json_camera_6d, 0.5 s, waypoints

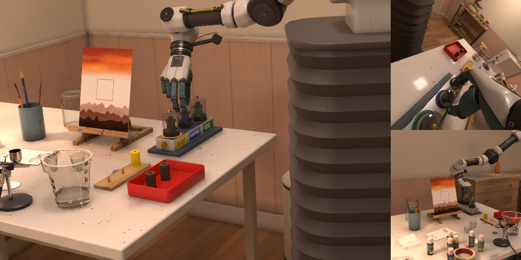R -33 -73 1841, 7 95 30, -27 31 -91, 49, tips 15 15 124, 24 78 126, 6 79 126, -10 40 66, -22 39 59. Base. Camera 1338, -6 -95 -31
{"arm": {"position": [-0.033, -0.073, 1.841], "rotation": [0.962, 0.018, -0.273, -0.265, 0.310, -0.913], "gripper": 0.049, "thumb": [0.015, 0.015, 0.124], "index": [0.024, 0.078, 0.126], "middle": [0.006, 0.079, 0.126], "ring": [-0.010, 0.040, 0.066], "little": [-0.022, 0.039, 0.059]}, "base": [0.000, 0.000, 0.000]}

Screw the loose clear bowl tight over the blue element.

{"arm": {"position": [-0.032, -0.073, 1.842], "rotation": [0.943, 0.036, -0.331, -0.325, 0.310, -0.893], "gripper": 0.038, "thumb": [0.015, 0.020, 0.124], "index": [0.023, 0.072, 0.126], "middle": [0.006, 0.074, 0.126], "ring": [-0.010, 0.040, 0.065], "little": [-0.021, 0.039, 0.060]}, "base": [0.000, 0.000, 0.000]}
